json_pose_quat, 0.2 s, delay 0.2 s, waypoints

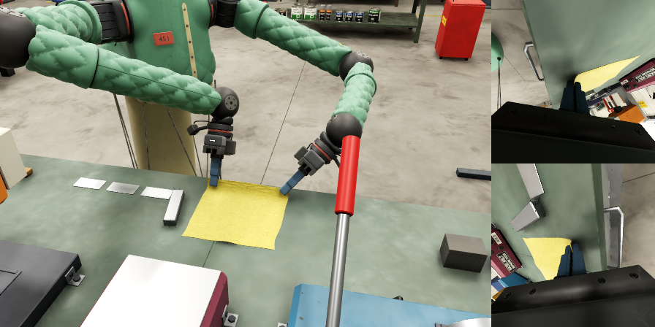R 693 -143 19, 38 -37 -85, -60 60 -53, 2. L 826 -8 22, -14 -73 -67, 60 -59 53, 2. Camera 1492 -519 636, -72 43 -54, 52 85 -2
{"right": {"position": [0.693, -0.143, 0.019], "rotation": [0.107, -0.368, 0.888, -0.254], "gripper": 0.002}, "left": {"position": [0.826, -0.008, 0.022], "rotation": [0.363, 0.873, 0.267, -0.189], "gripper": 0.002}}

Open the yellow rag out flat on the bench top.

{"right": {"position": [0.684, -0.138, 0.034], "rotation": [0.106, -0.368, 0.889, -0.252], "gripper": 0.027}, "left": {"position": [0.818, -0.004, 0.037], "rotation": [0.358, 0.875, 0.267, -0.189], "gripper": 0.025}}
